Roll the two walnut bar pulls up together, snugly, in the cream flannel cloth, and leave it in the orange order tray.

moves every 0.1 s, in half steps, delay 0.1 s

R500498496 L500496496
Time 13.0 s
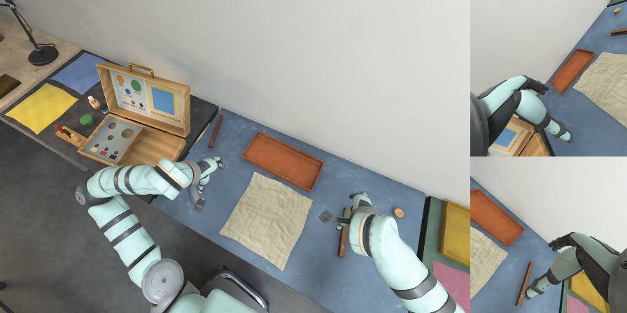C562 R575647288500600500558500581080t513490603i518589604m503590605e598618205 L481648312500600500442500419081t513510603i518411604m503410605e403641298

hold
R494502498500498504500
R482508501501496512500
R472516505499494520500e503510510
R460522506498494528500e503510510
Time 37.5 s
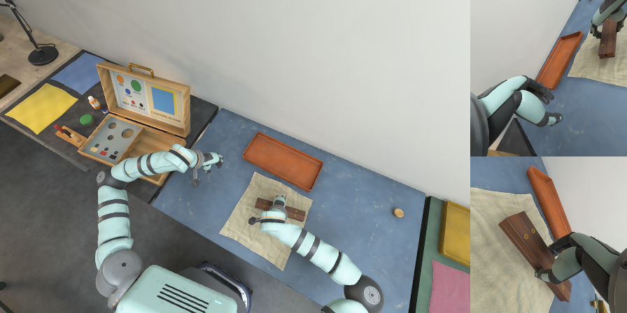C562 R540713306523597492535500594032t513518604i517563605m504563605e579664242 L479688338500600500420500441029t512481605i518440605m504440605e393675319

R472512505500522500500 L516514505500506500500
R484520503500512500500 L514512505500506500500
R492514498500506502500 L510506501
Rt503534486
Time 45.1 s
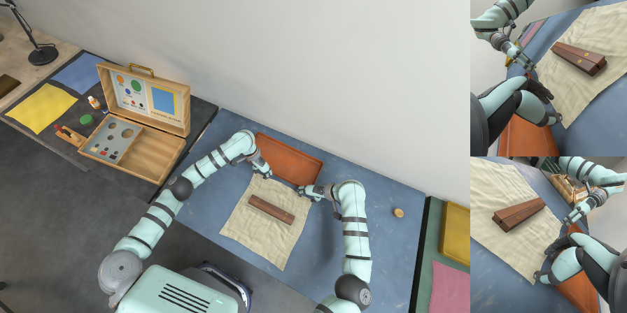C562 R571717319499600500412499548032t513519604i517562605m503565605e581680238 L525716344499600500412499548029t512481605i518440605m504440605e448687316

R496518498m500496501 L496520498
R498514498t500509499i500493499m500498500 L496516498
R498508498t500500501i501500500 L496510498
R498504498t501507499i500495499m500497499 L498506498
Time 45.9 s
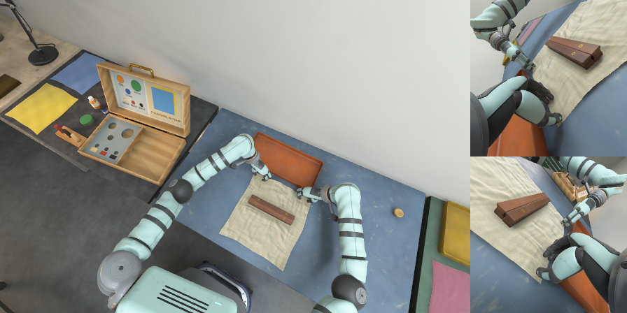C562 R570721319499600501412499548024t513522604i518558605m504560605e580682238 L524721344500600501412499548029t512481605i518440605m504440605e448689315

Rt500494500
Rt500500501i500497500m500497500 L498504498t501497500i500502500m500502500
R498504500t500504500m500495500 L500504498t501495500i500504500m500505500
R496504500 L502504496
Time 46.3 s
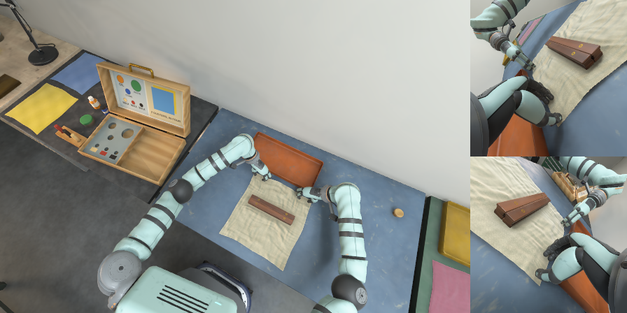C562 R570721319500600501412499548026t512520605i518558605m504558605e580682239 L525721344500600501412499548027t512481605i518441605m504441605e448689315

R496504500t500506500i500495500m500495500 L504504496t501494500i500504500m500505500
R494504502i500495500m500495500 L504504496t501495500i500504500m500505500
R492504502t501505500i500494500m500495500 L504504496t501495500i500504500m500505500
R494504502t501506500i500494500m500495500 L504504496t500495500i500504500m500505500
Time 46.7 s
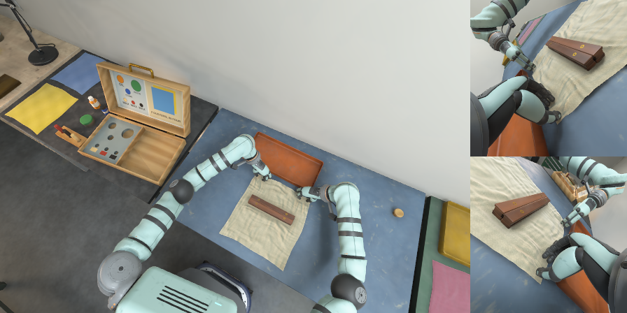C562 R569721319500600501412500548017t512523605i517553606m504552605e580682239 L526721343499600501412499548018t512477605i518446605m504446605e449689315

R494504502t501506500i500494500m500495500 L504504496t500494500i500504500m500505500
R494504502t501507500i500494500m500495500 L504506496t500494499i500504500m500505500
R494504502t500507500i500493500m500495500 L504506496t501493499i500505500m500505500
R494506500t500507499i500493499m500495500 L506506496t501498499i500505500m500505500
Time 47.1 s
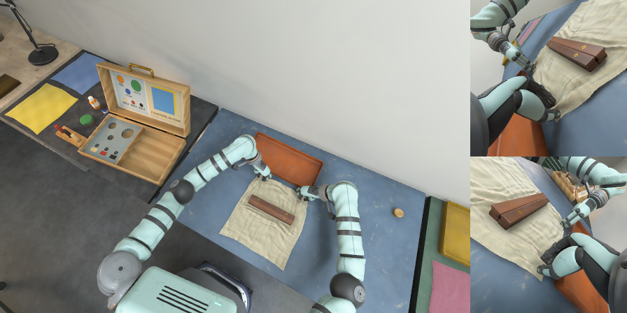C562 R568721320500600501412499548007t513528605i518547606m504547605e579682240 L526721343499600501412499548011t512474605i518450605m504451605e449689314

R494506500t500507499i500492498m500495500 Li500505500m500505500
R494506502t500508499m500494500 L504504496i500504500m500505500
Rt501505500m500494500 Li500504500m500505500
R496504500t501510497i499495498m500497498 Lt500501500i500504500m500504500
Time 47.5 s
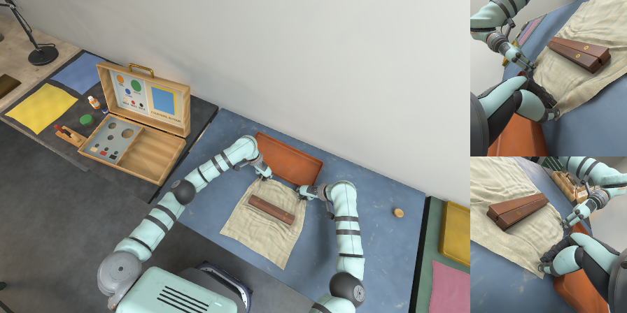C562 R567721321500600501412499548000t512531606i518542605m503542606e579682240 L528721342500600500412499548003t512473604i518457605m504458605e450689314

R496498496t503525489i498485493m501493495 L496496498i500504499m500504500
R498490494t505537480i497477487m501489492 L496488496t500499500i500502500m499500500
R496476492t506538478i497475486m501487493 L494472492t501486496i499507497m500504498
R491464490 L493460488t503473489i498515492m501508494
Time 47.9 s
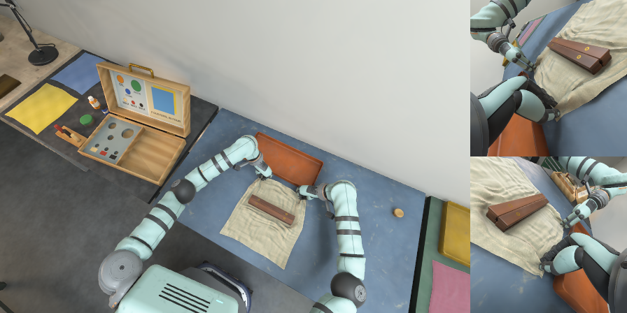C562 R567719320499600500412499548000t512534605i518540605m504540605e580681239 L528719342499600500412499548000t513472604i517461605m503460605e449689315

R491466488m501488493 L493464486t505466482i497521487m502512492
R493476490 L493476490t505466482m502512493
L496488496
Rm502488493
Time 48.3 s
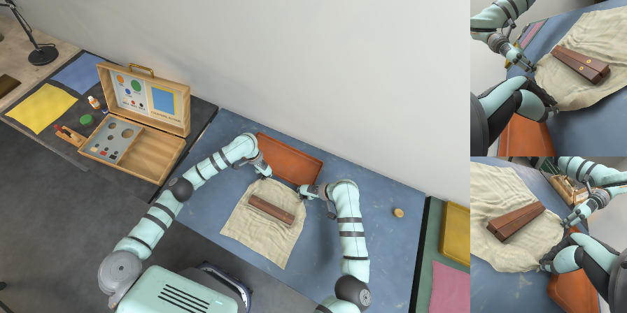C562 R566714319500600501412499548000t511533605i518538604m503539605e581679238 L527714340500600501412499548000t513470604i518459605m503461605e448687316

Lt504467482i497523486m502512493
R498496498t507537478
hold
Li497524486m502511493
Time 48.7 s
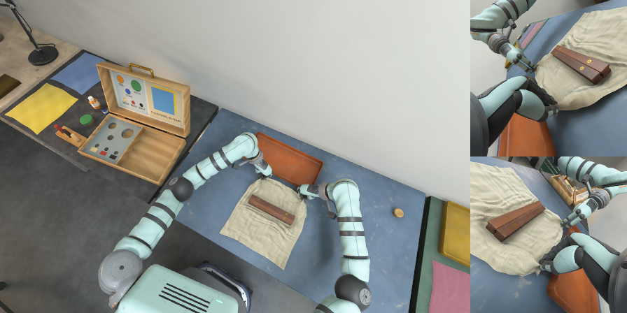C562 R566714319499600501412499548000t511534605i517537604m503539605e581679238 L527714340500600500412499548000t513469604i518459605m503463604e448687316

hold
Lt504467482
Lm502511493
Li496525485
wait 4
Le502488502
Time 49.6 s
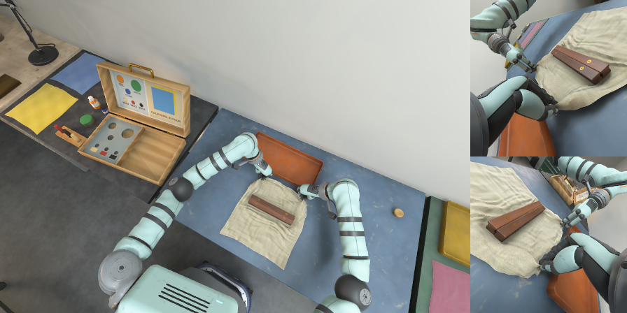C562 R566714319499600500412499548000t511534605i517537604m503539605e581679238 L527714340499600500412499548000t513467604i519458605m503463604e448687316

Le493472510
L498496498e489462515
L498496498e489458515
Le493456512
